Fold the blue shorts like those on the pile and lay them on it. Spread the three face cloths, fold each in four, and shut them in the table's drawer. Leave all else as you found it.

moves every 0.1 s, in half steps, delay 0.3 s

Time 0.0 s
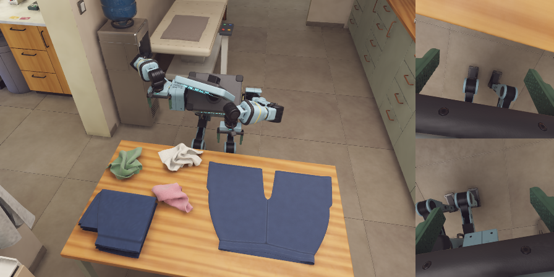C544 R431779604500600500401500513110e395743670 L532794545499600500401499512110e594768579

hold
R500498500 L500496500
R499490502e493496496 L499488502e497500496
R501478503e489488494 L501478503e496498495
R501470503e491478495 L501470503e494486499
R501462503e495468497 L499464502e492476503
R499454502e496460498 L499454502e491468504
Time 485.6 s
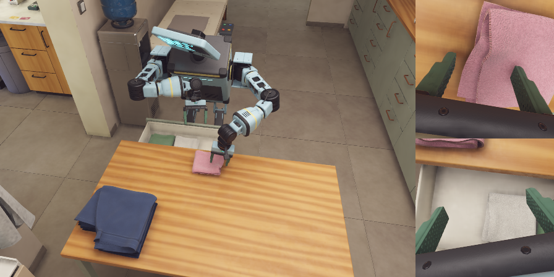C544 R485780569501584446402491484101e408732583 L516801514483598502402483512072e582735564

L497516501499500497500
L500516500
L500514500
L500510500
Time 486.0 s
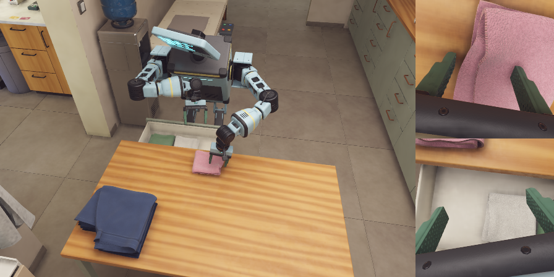C544 R485780569501584446402491484101e408732583 L514803515484599502402484512072e580736564

L500508500501500498500
hold
hold
L497504501500500500495
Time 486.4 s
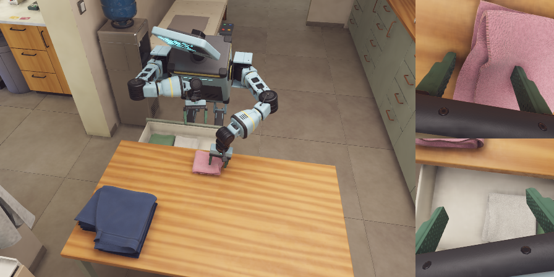C544 R485780569501584446402491484101e408732583 L514806515485599502402484512072e580737563

L497504501499500502491
L497506501
L497506501502500501494
L495504502501500503500
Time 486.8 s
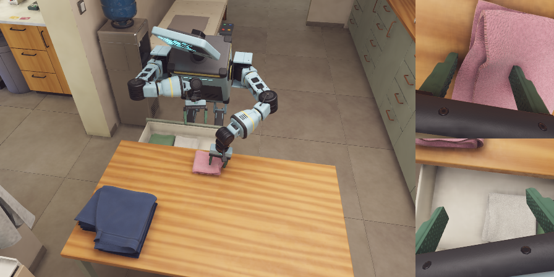C544 R485780569501584446402491484101e408732583 L514805515484599502402484513063e580737563

L496506500501500503496
L495506502501500503500
L496504500501500503495
L493506501501500503500
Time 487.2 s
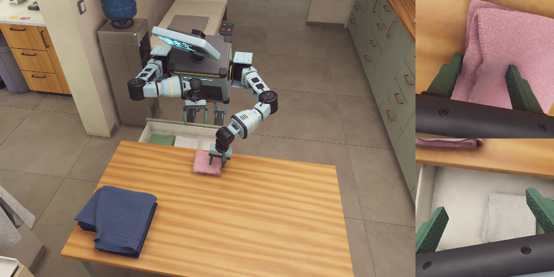C544 R485780569501584446402491484101e408732583 L513806515482598502402482512057e580738563

L495506502500500504495
L495506502502500505500
L496506500502500505495
L493506501501500507500
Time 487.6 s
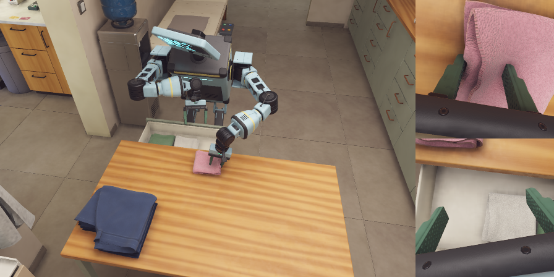C544 R485780569501584446402491484101e408732583 L512805515479598503403479512043e580739563

L495506502501500507496
L492506503502500505500
L493506501502500505495
L493506501
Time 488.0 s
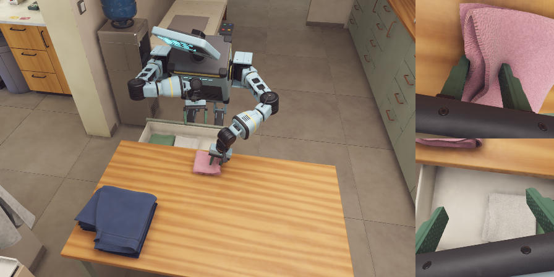C544 R485780569501584446402491484101e408732583 L511805515474596503404473512034e582740564

L495504502500500500495
L493504501
L495504502500500500495
L495504502
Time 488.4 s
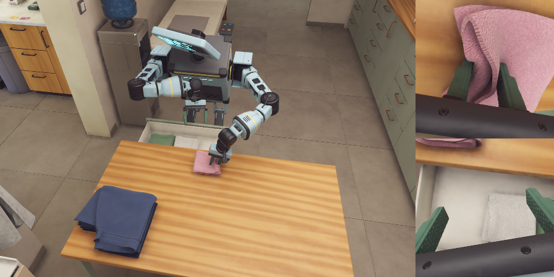C544 R485780569501584446402491484101e408732583 L510805515471595504405470512026e582741564

L495504502501500498490
L492504503
L493504501
hold
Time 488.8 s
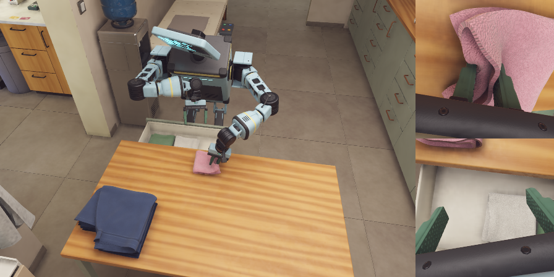C544 R485780569501584446402491484101e408732583 L509805516471595504405470512016e582741564

hold
L499504502500500500490
hold
L499506502500500500494
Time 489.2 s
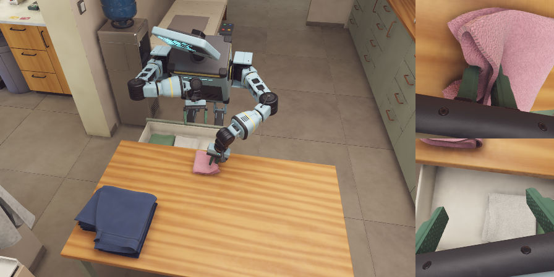C544 R485780569501584446402491484101e408732583 L508805516471596504405471512015e580740564

L500506500500500500494
L500506500500500500494
hold
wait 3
L497496501501500498500
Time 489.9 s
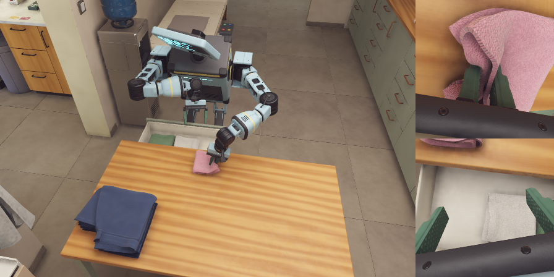C544 R485780569501584446402491484101e408732583 L508805516471596503405470512013e581740564

L497486501
L495476502502500496500
L492466503500500496500e490476497
L490462502e490472497
L490462502499500497500
L488464501500500496500
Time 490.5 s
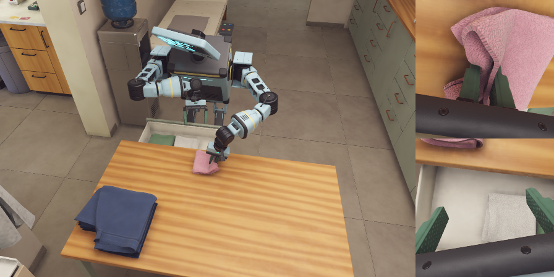C544 R485780569501584446402491484101e408732583 L507803516472596504405471512012e580739563

L486464502499500493500
L487466504499502493500
L486466506499502493500
L483466507499500493500
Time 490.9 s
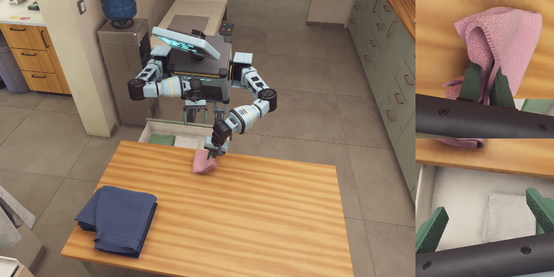C544 R485780569501584446402491484101e408732583 L505795516474597503404474512012e578733563

L481468506498500495500
L480468508500502496500
L480470508501502494500
L483476507498500495500
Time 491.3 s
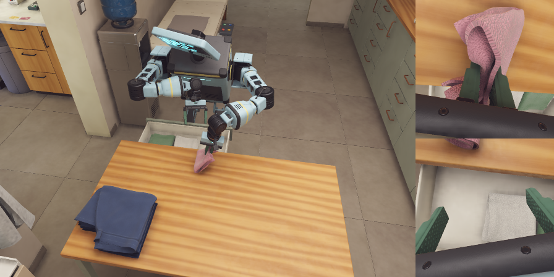C544 R485780569501584446402491484101e408732583 L501786517480598503403480513012e573729562

L487484504498500495500
L494490503
hold
hold
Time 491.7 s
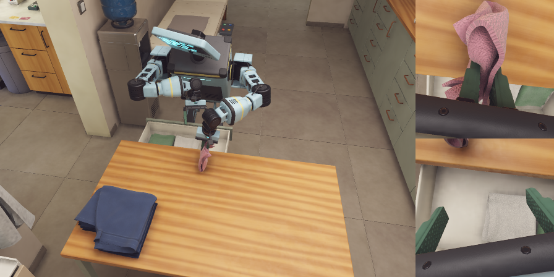C544 R485780569501584446402491484101e408732583 L497780518483599503402483514012e569725562

hold
hold
hold
hold
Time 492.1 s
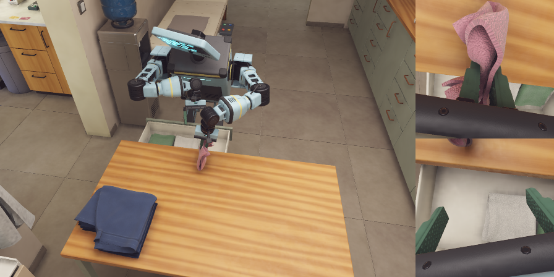C544 R485780569501584446402491484101e408732583 L496779519485599502402485514012e568724562

L500500500
hold
hold
hold
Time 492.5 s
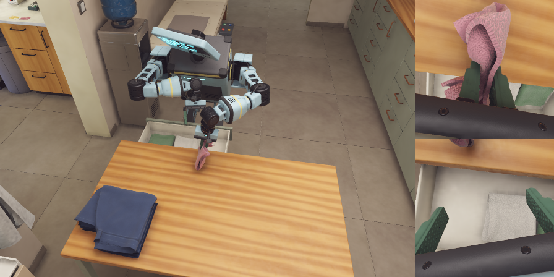C544 R485780569501584446402491484101e408732583 L496779519485599502402485514012e568724562

hold
hold
hold
hold
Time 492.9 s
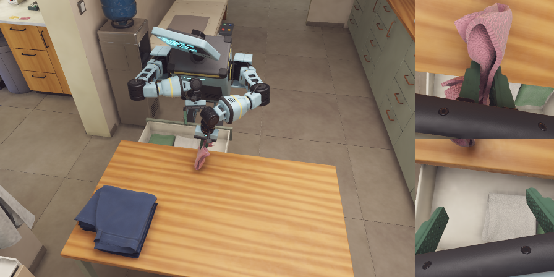C544 R485780569501584446402491484101e408732583 L496779519485599502402485514012e568724562

hold
hold
hold
hold
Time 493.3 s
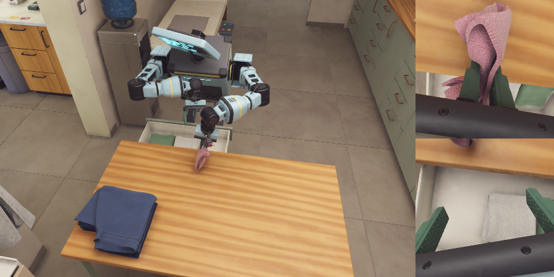C544 R485780569501584446402491484101e408732583 L496779519485599502402485514012e568724562

hold
hold
hold
hold
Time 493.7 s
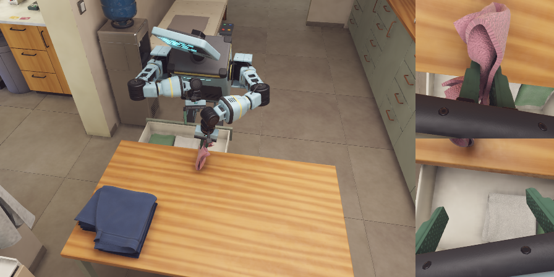C544 R485780569501584446402491484101e408732583 L496779519485599502402485514012e568724562

hold
hold
hold
hold
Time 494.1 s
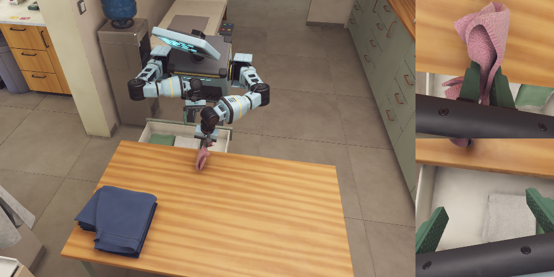C544 R485780569501584446402491484101e408732583 L496779519485599502402485514012e568724562

hold
hold
hold
hold
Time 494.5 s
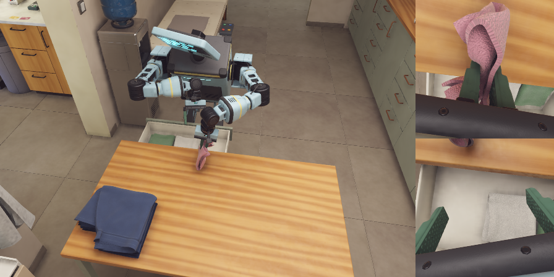C544 R485780569501584446402491484101e408732583 L496779519485599502402485514012e568724562

hold
hold
hold
hold
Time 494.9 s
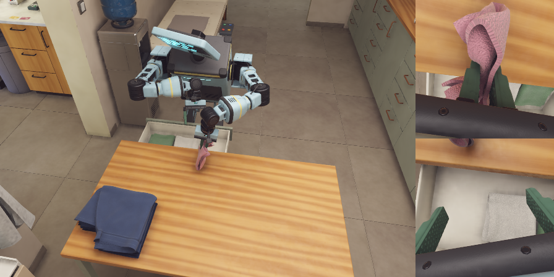C544 R485780569501584446402491484101e408732583 L496779519485599502402485514012e568724562

hold
hold
R483502502503504499497 L501498507
R461506505506510497500 L501496516
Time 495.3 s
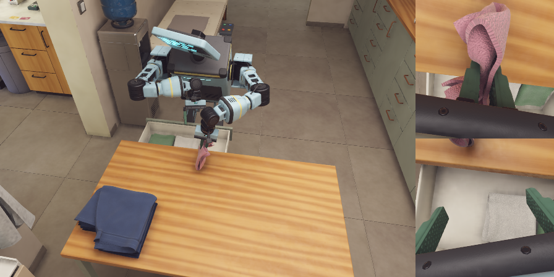C544 R485780569501584446402491484101e408732583 L496779519485599502402485514012e568724562

R441510510510514494494 L501494525
R426512512514518491489 L500492534501502503500
R425512511515520492500 L501492537e523490507
R428512512515520492495 L503494538e522484509
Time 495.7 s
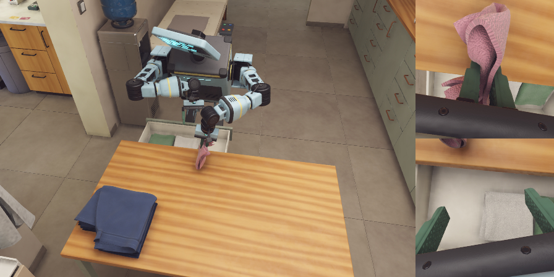C544 R481780569500585448401492487098e405733584 L496778521485599502402485514012e569724562

R435510512515520492500 L503494538e517490506
R441510510515522492495 L502496539502502501500e521498507
R450512510514522494500 L501500541e521500507
R457510509513524493494 L501500541e519494507
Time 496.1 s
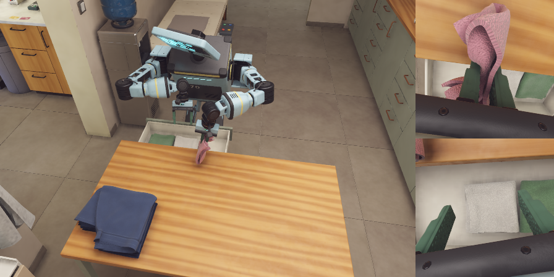C544 R465783572499591458400499501082e388736591 L497777529483599502403483515012e574722564

R461510509513526493500 L500500543501500503500
R463510510512526495495 L499500545500500504500
R466510509512526495500 L500502547
R469508509512528495494 L501502550501502503500
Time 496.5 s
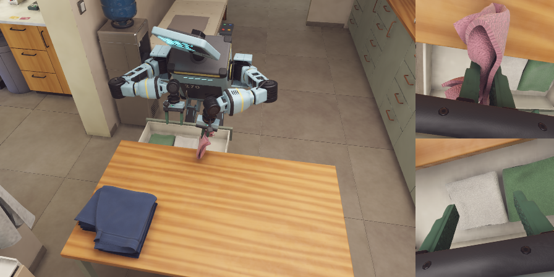C544 R454785574498594467401503516071e378739598 L497776536483598503403482515012e578721565

R472508510513528496500 L499502549503502504500
R474508511513526496495 L499504549503500504500
R474508511512526495500 L500504547500500504500e516494508
R477508510512528495494 L498504546500500504500
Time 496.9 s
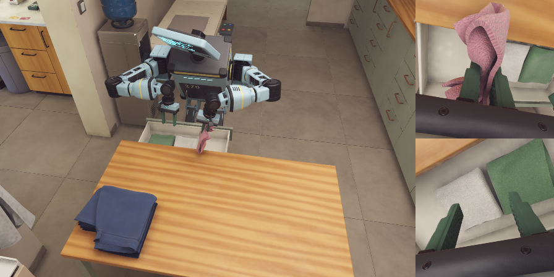C544 R445787576496597477408506539060e372741603 L497777548480598503403480516012e582721567

R478510511512528495500 L499506545
R480510512512528495495e481502519 L499506540503502504500
R481508510512526495500 L498506535502502505500
R482508509512526495492 L495508531502500505500
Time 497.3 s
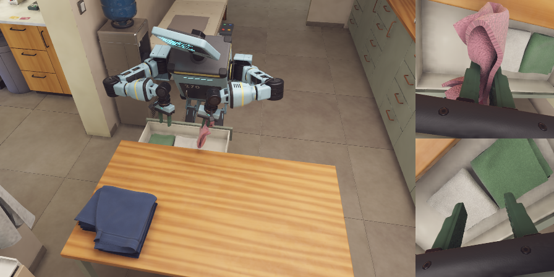C544 R440789579497599487418505557049e368743607 L497777559477597504404477516012e586720568

R481510510511528497500 L494516529501500507500
R481510510510528498493 L492526528501500507500
R483508511512528499500 L494538524503500508500
R486508511512528499495 L493544521502500510500e507522499
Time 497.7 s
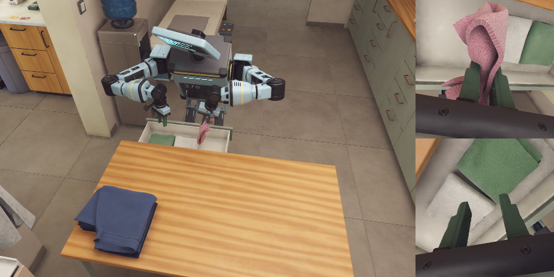C544 R436791581499600496430502571037e365744611 L497779566475597505405474516012e587721569

R489506508509524500500 L493550514502500510500
R495504504507520499500 L494554508500500509500
R499502502504512500500 L494560503500500509500
L495562502501500507500
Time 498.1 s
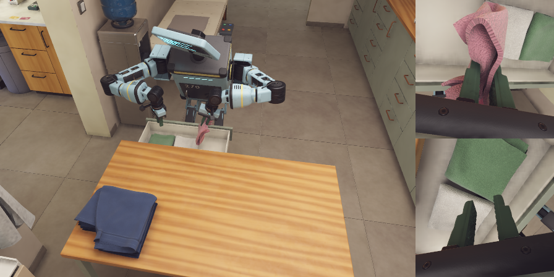C544 R432793583500600504447496585024e362745614 L495785572470595506406469515012e589725568

L496556500502500505500
L498542499502500505500e504522500
L500522500
L500506500499500502500
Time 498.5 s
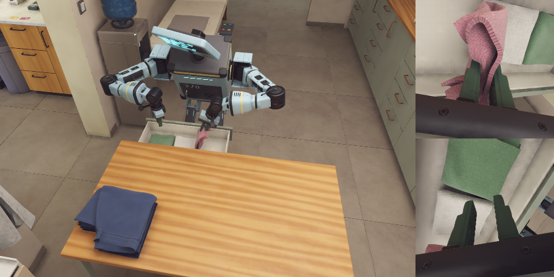C544 R431793584501600509458493591024e362745614 L494799574463593506408463515012e589734567

hold
hold
L500498500
hold
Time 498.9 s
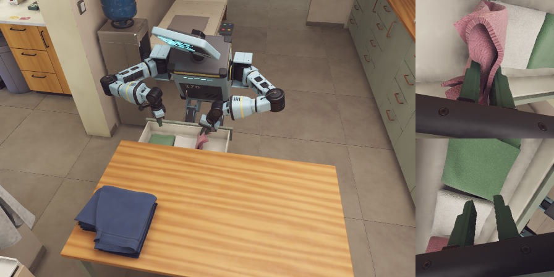C544 R431793584501600509458493590024e362746614 L494805574461592507409461515012e590737567

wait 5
L505506498
L510514498500500500500
L516522499
L519528498501500498500
L517532498499500497500
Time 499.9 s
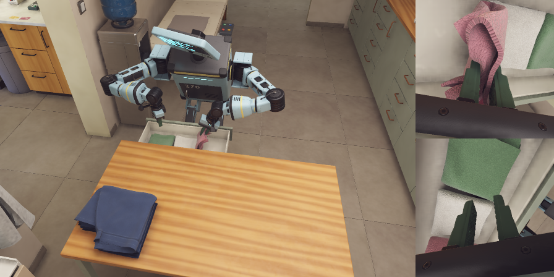C544 R431793584501600509458493590024e362746614 L494805574461592507409461515012e590737568

L514532498
L514534498499500497500
L515534497500500496500
L516534495499500493500
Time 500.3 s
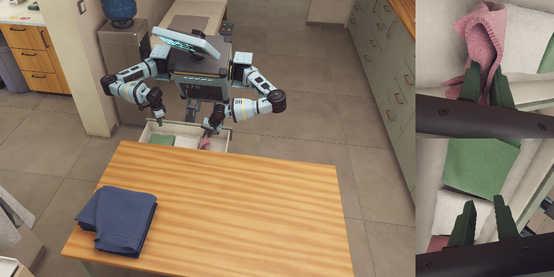C544 R431793584501600509458493590024e362746614 L498811573463593506409462515012e592740569

L521532495498500490500
L524528497497500487500
L529528497497500485500e493498496
L531526496497500485500e493494496
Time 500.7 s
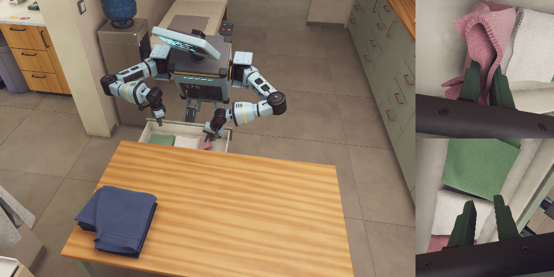C544 R431793584501600509458493590024e362746614 L501819573466594506407466515012e593744569

L532526494498500483500
L523528494498500483500
L511528497498500483500
L503526499497500485500
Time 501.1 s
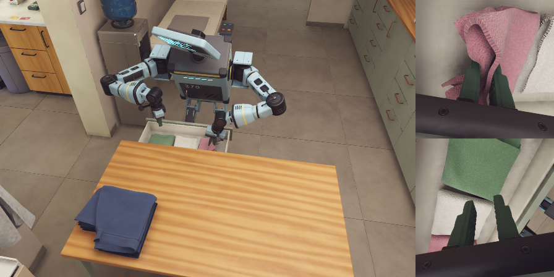C544 R431793584501600509458493590024e362746614 L507825572476597504404476516012e592744568

L500520500497500489500
L500512500
hold
hold
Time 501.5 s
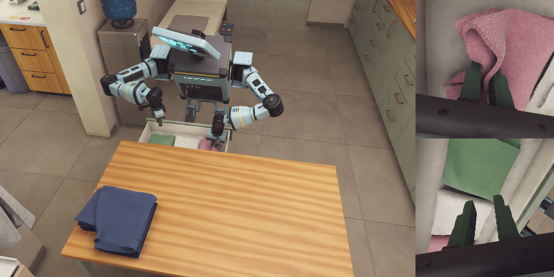C544 R431793584501600509458493590024e362746614 L510831571488599502402487517011e587745566

hold
L502502501501498498504
L502502501501500498510
L504502500499500497503
L505500498499500497504
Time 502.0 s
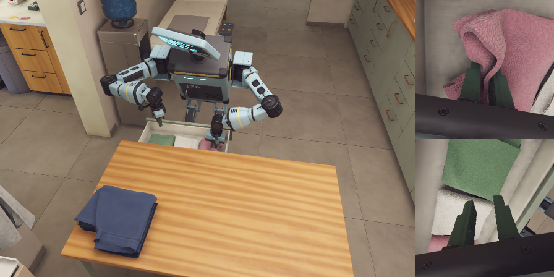C544 R431793584501600509458493590024e362746614 L510832571489599502402489517011e586746566

L507500499
L508500497499500497512
L508500497
L507498499499500497510
